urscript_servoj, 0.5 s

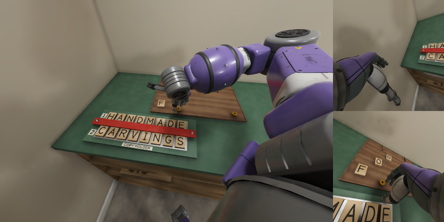R joints 126 72 -112 136 54 -102 130, 397 -327 87, 1 1 -100, 41 -91 0, 37, tips 15 21 124, 24 73 125, 6 73 125, -10 40 66. L joints 88 57 -31 132 66 -108 54, 445 222 247, 0 0 -100, -100 0 0, 96, tips 15 12 123, 21 -106 124, 4 -106 125, -13 -107 122. Torso joints 422. Base. Head -40 47. Camera 151 -51 453, 52 -44 -73, -64 -76 0
servoj([2.1920, 1.2566, -1.9538, 2.3721, 0.9338, -1.7807, 2.2718]) # right
rq_move(156) # right
set_thumb([0.015, 0.021, 0.124]) # right
set_index([0.024, 0.073, 0.125]) # right
set_middle([0.006, 0.073, 0.125]) # right
set_ring([-0.010, 0.040, 0.066]) # right
servoj([1.5359, 0.9886, -0.5329, 2.3054, 1.1459, -1.8884, 0.9400]) # left
rq_move(0) # left
set_thumb([0.015, 0.012, 0.123]) # left
set_index([0.021, -0.106, 0.124]) # left
set_middle([0.004, -0.106, 0.125]) # left
set_ring([-0.013, -0.107, 0.122]) # left
set_torso([0.422])
set_base([0.000, 0.000, 0.0000])
set_head([-0.7005, 0.8216])

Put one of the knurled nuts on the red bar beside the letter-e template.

servoj([2.2043, 1.6402, -1.9142, 2.3912, 0.8643, -1.7661, 2.0751]) # right
set_thumb([0.015, 0.020, 0.124]) # right
set_ring([-0.010, 0.040, 0.067]) # right
servoj([1.5635, 0.9818, -0.5279, 2.3022, 1.1587, -1.9065, 0.9415]) # left
set_torso([0.416])
